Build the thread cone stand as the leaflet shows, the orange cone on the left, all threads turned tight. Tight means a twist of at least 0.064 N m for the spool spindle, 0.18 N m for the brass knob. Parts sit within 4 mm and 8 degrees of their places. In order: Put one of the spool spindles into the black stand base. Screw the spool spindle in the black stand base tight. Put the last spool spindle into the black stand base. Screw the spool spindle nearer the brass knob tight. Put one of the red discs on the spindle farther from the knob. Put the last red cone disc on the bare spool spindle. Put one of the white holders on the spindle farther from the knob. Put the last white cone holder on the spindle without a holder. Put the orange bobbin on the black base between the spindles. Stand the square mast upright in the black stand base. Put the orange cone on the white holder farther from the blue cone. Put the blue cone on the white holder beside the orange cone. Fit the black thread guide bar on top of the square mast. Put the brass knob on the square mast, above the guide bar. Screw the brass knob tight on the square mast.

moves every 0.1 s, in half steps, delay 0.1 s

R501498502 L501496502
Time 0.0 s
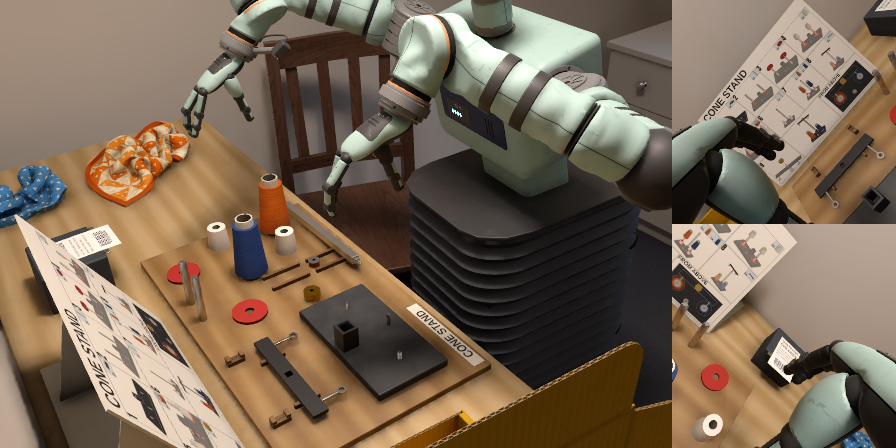C533 R445622524500600500412500453081t513490603i518589604m503590605e461586610 L502615447500600500588500547080t513510603i518411604m503410605e585599427

R502490503 L502490503e497492502
R505472504498500501500e512468500 L505474504e507470505
R506456503e520446502 L507456505499500503500e512450509
R507444505e521440500 L507444505e508446509
R505444504e520442498 L505444504e501446511
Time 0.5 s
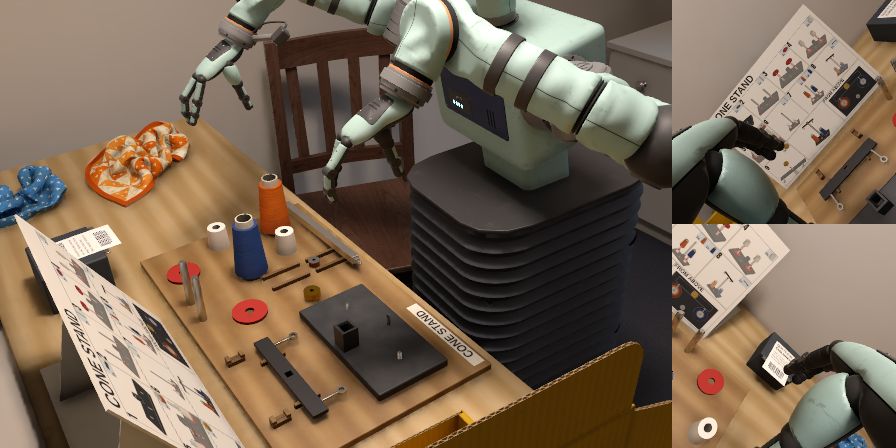C533 R445615524499600499412499453081t513490603i518589604m503590605e463579611 L503608447499600500588501547080t513510603i518411604m503410605e588593428

R499458503e516452496 L501456502e500454509
R498468501e511462496 L497466499e499464505
R497466499e511458496 L496466500e500460507
R498464501e513452495 L498464501e502454508
R499472503e511456496 L501472502e503458505
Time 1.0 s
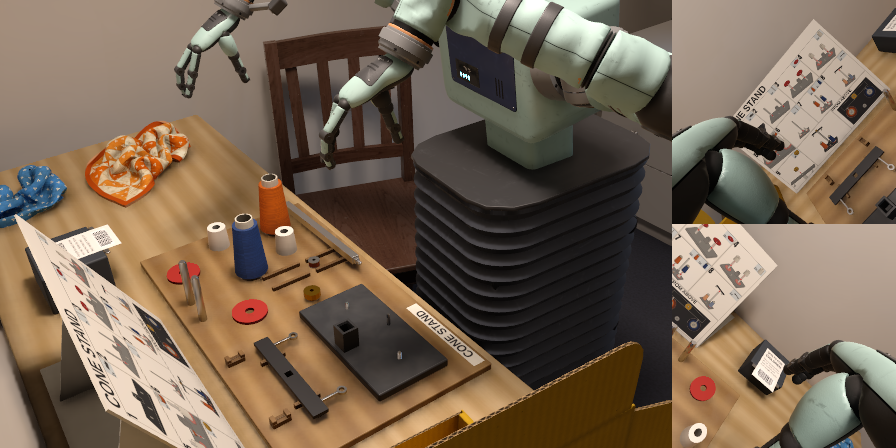C533 R445604524500600500412499453081t513490603i518589604m503590605e468564611 L503597447499600500588500547080t513510603i518411604m503410605e589579431

R501488502500500500500e506474494 L501488502499500498500e500476504
R500500500
hold
hold
hold
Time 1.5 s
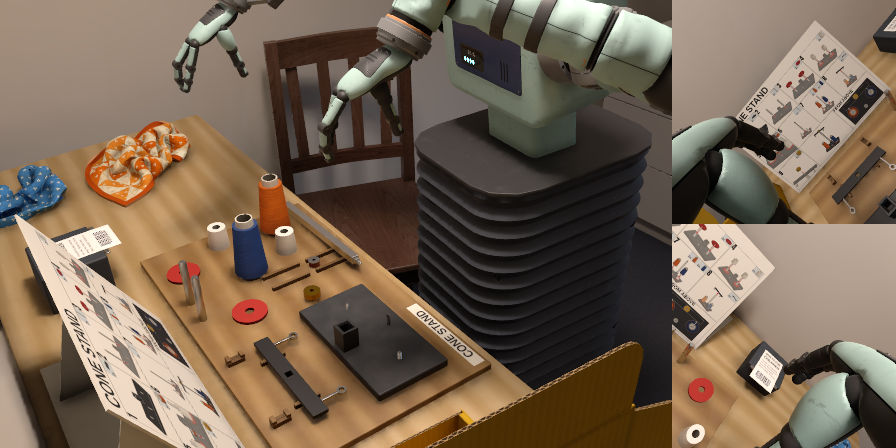C533 R445603524500600500412500453081t513490603i518589604m503590605e470558610 L503595447500600500588500547080t513510603i518411604m503410605e590573432

hold
L505494504 B500504500
B499513500
B498525500
B497536500
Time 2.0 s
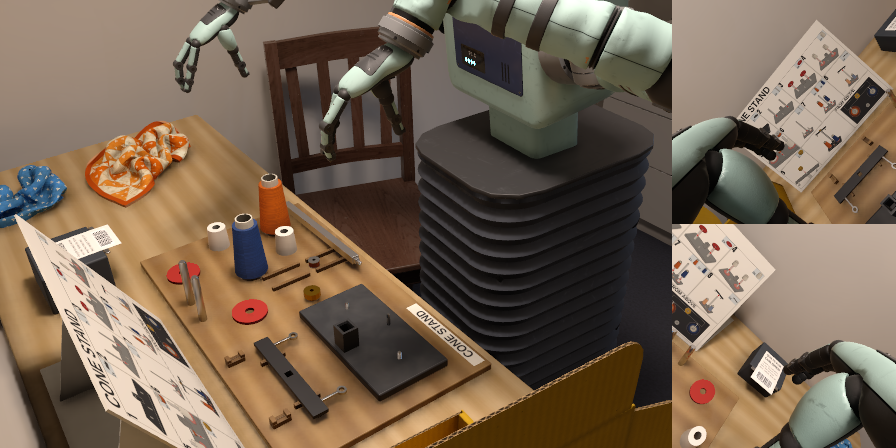C533 R446602522500600499412500453081t513490603i518589604m503590605e471558609 L504595445501600499588500547080t513510603i518411604m503410605e591573430

B497545499
B496553499
B496559500
B496562500
B496564499
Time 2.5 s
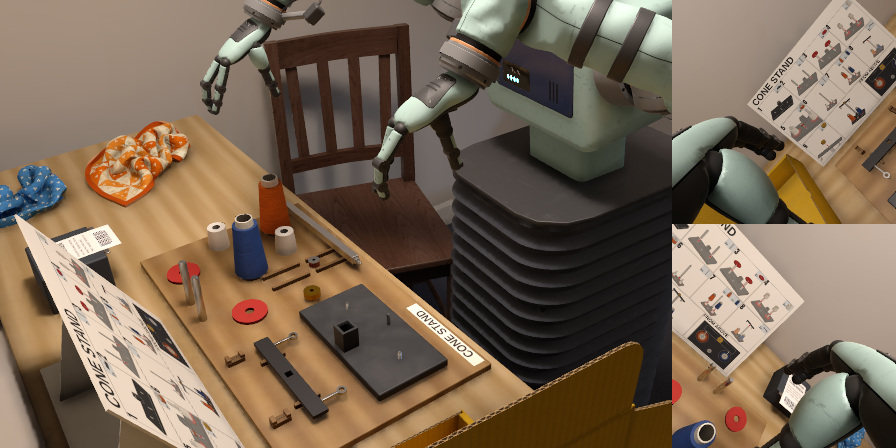C533 R462602497500600500412500453081t513490603i518589604m503590605e485558587 L519595420500600500588500547080t513510603i518411604m503410605e605573407

B495563499
B495559500
B496554500
L500494507500500500500 B497547499
B498538499
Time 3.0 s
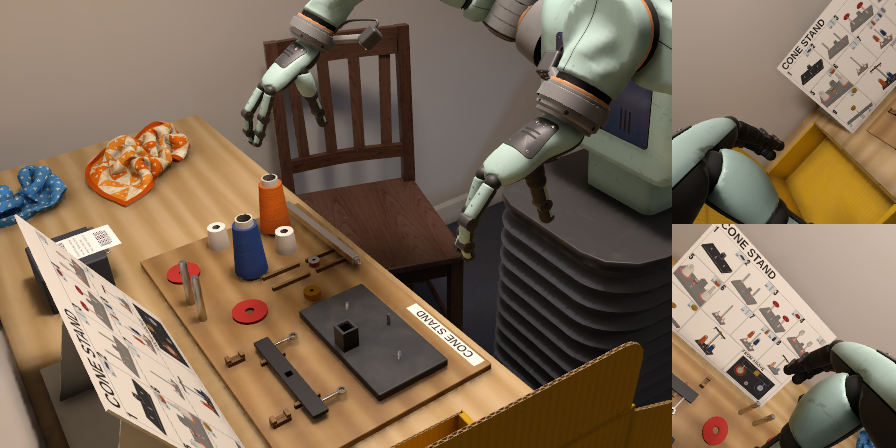C533 R480602469499600500412499453081t513490603i518589604m503590605e503558559 L537595392500600500588500547080t513510603i518411604m503410605e622573379

B498527500
B499515500
hold
hold
hold
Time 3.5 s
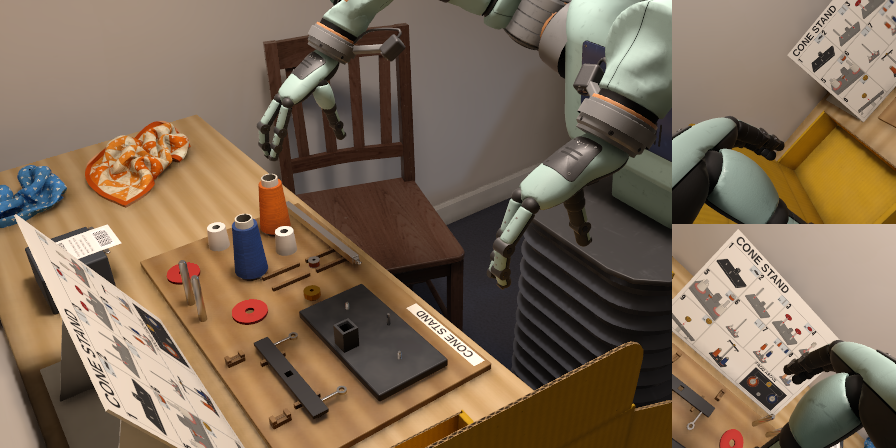C533 R484602461500600500412500453081t513490603i518589604m503590605e510558548 L541595384500600500589500546080t513510603i518411604m503410605e628573368

hold
hold
hold
hold
hold
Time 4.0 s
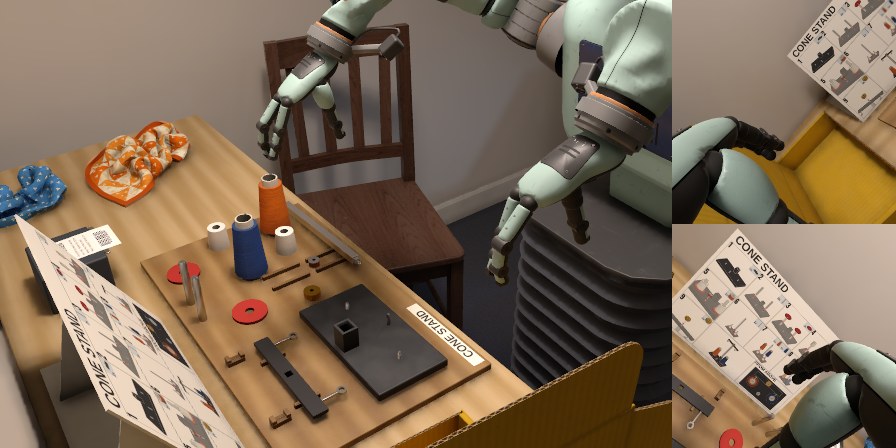C533 R484602461500600500412500453081t513490603i518589604m503590605e510558548 L541595384500600500589500547080t513510603i518411604m503410605e628573368

hold
hold
hold
Ri501500500m501500500
Ri502500500
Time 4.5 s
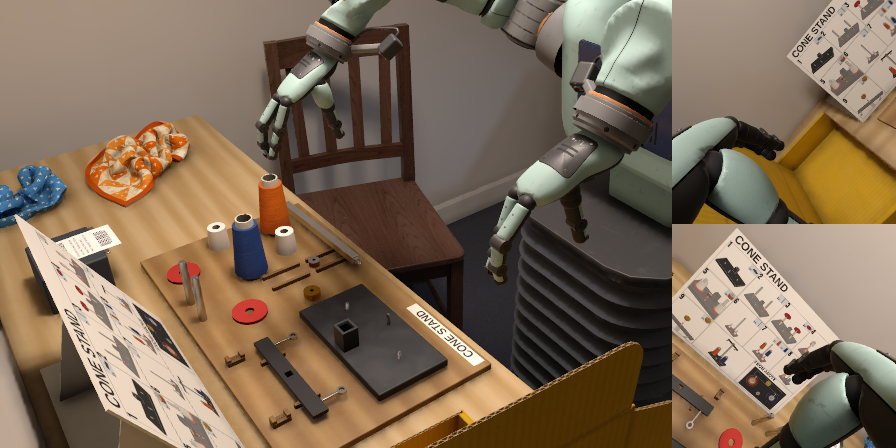C533 R484602461500600500412500453081t513490603i518589604m503590605e510558548 L541595384500600500589500547080t513510603i518411604m503410605e628573368

Rm502500500
hold
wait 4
R504500500499500498500
R511502496496498493500
R517506490494498485500e498504497
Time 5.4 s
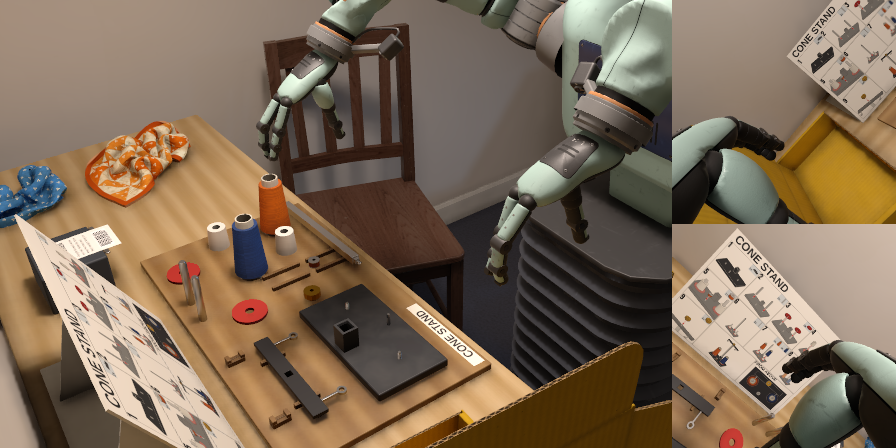C533 R484602461500600500412500453081t513490603i520589604m505590605e510558548 L541595384500600500589500547080t513510603i518411604m503410605e628573368

R524510486490498478500e497506495
R534510478485498474500e496508493
R541510474481498467500e495510496
R547506469479500459500e494512494
R551500464473502453500e493514492
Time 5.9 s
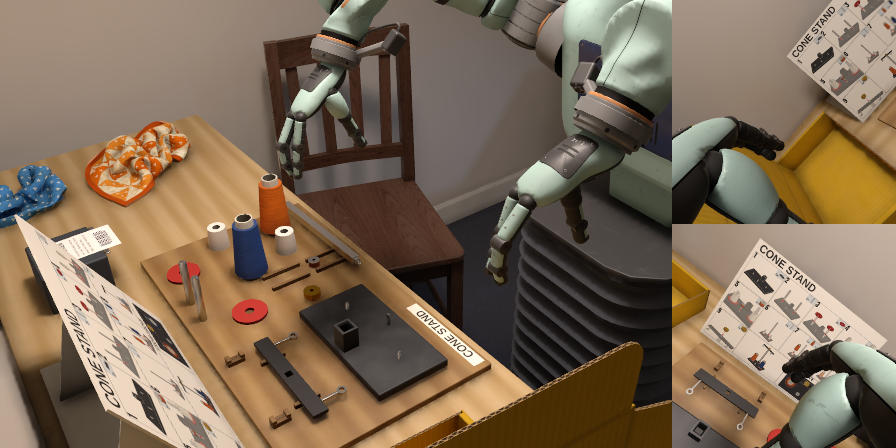C533 R493606455522597489414514451081t513490603i520589604m505590605e509560547 L541595384500600500589500547080t513510603i518411604m503410605e628573368

R554492458468504447500e493518495
R554480453465508442500e493520495
R549464449463512436500e492520491
R538450446460518431500e492520491
R522438446456526426500e492522493
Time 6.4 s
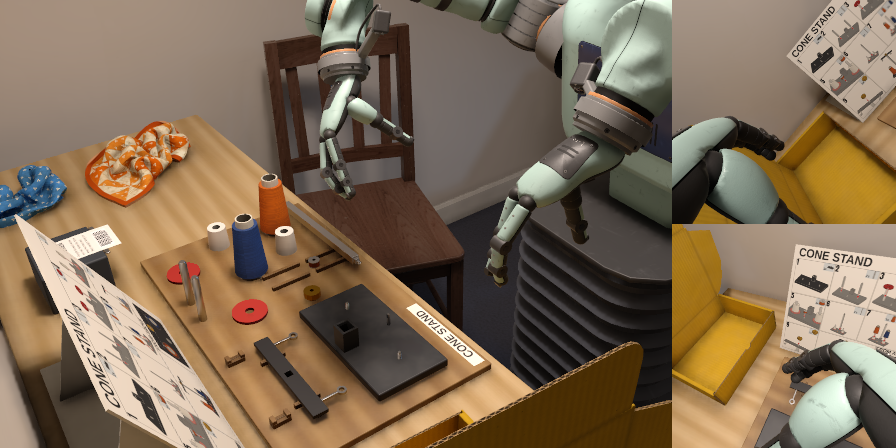C533 R507603443560571465424538448081t513490603i520589604m505590605e507563546 L541595384500600500589500547080t513510603i518411604m503410605e628574368

R503430450455534422500e491528496
R478424453458540418500e492528493 Le496502500
R451428459459546415500e490528490
R422434468462552413500e492528493
R401448483467556410500e492528493
